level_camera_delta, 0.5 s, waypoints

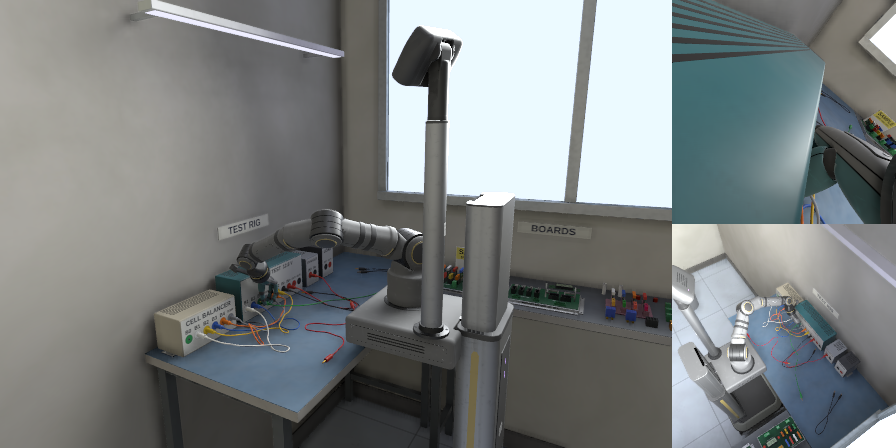R -247 573 1372, -13 99 3, 57 5 82, 6, tips 11 31 104, 18 49 105, 3 49 105. Base. Camera 625, 0 22 98, 100 2 0

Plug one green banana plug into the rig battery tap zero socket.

R486498505501498501494t505525488i499483492m501490495 B500500500
